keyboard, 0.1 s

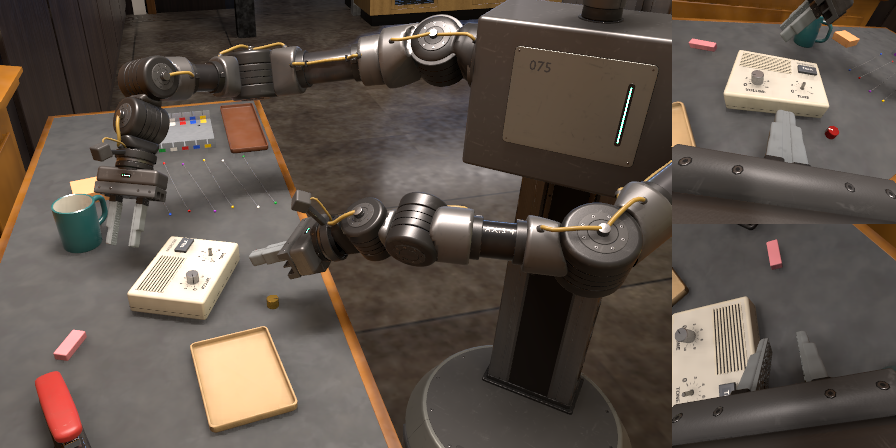R -367 576 889, -12 78 -62, -98 0 18, 31. L -128 575 831, -86 43 27, 30 0 95, 0. Camera 654, 0 52 85, 100 0 0

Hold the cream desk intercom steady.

R> f8 w1
